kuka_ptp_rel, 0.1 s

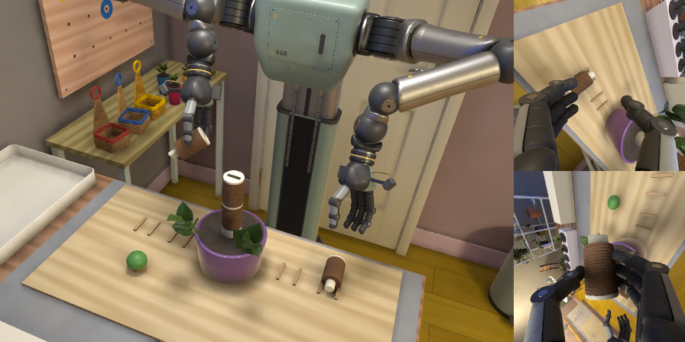R joints 113 45 -98 128 -71 -18 -20, 562 -127 323, 60 18 -78, -76 -14 -63, 41, tips 0 -29 144, 23 26 146, 0 30 146, -23 28 146. L joints 113 57 -125 130 -57 -33 -57, 534 262 185, 56 1 -83, 70 -54 47, 65, tips 0 42 144, 23 -40 146, 0 -41 146, -23 -40 146. Torso joints 788. Base. Camera 1365 311 901, -77 -26 -59, -36 93 6

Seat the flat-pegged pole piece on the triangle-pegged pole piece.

R: PTP_REL {A1 -0.07, A2 -2.72, A3 1.18, A4 -0.96, A5 -0.38, A6 -1.58, A7 11.83}
R: GRIP(26.7)
L: PTP_REL {A1 -2.06, A2 -2.39, A3 -0.12, A4 -1.26, A5 -1.22, A6 -1.61, A7 -6.87}
L: GRIP(65.8)
